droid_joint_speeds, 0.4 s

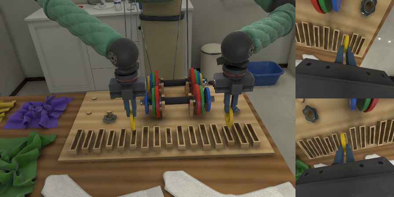R joints 75 6 -99 67 -100 74 -133, 855 155 126, 0 0 -100, -28 96 0, 9. L joints 31 49 -35 93 56 -94 41, 766 463 125, 0 0 -100, -28 96 0, 9. Torso joints 855. Camera 1484 443 613, -79 -29 -54, -30 95 -7

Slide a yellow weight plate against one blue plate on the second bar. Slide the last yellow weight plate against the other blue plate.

[-0.01, 0.25, -0.09, 0.61, -0.14, -0.02, 0.39, 1.00, -0.34, 0.19, 0.07, 0.47, 0.02, 0.06, 0.27, 1.00, 0.000]
